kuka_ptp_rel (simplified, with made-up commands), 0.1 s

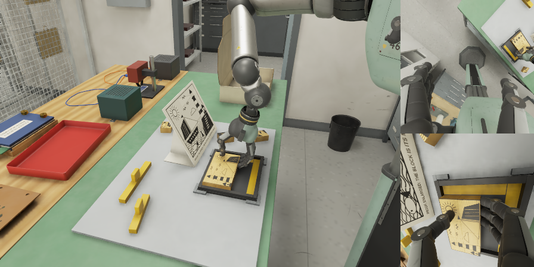R joints 78 69 -121 130 -59 -45 4, 334 -348 53, 21 -17 -96, -75 61 -27, 48, tips 0 -34 145, 23 32 147, 0 33 146, -23 33 147. L joints 155 36 -101 130 -75 58 -83, 311 126 523, 0 0 -100, 0 -100 0, 126, tips 0 76 145, 23 -74 147, 0 -74 147, -23 -74 147. Torso joints 903. Base. Camera 728 335 611, -32 -79 -52, -92 38 -1

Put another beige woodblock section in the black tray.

R: PTP_REL {A1 -0.04, A2 -0.17, A3 0.01, A4 0.30, A5 -0.35, A6 -0.20, A7 0.59}
R: GRIP(47.8)
